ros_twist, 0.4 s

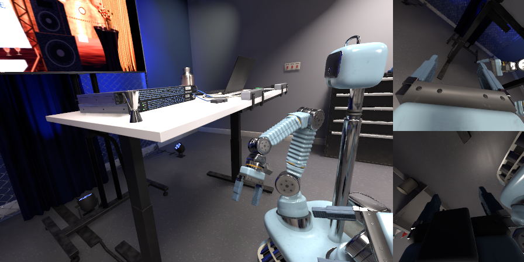R 364 -36 566, 43 35 -83, -84 -18 -51, 94. L 335 278 699, 74 -62 -26, -52 -77 37, 94. Camera 614 537 1024, -13 -96 -26, -98 16 -8

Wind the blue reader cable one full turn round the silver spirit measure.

right_twist: {linear: {x: -0.049, y: 0.146, z: 0.169}, angular: {x: -0.03, y: -0.42, z: 0.68}}
right_gripper: {position: 0.094}
left_twist: {linear: {x: 0.000, y: 0.000, z: 0.000}, angular: {x: 0.00, y: 0.00, z: 0.00}}
left_gripper: {position: 0.094}
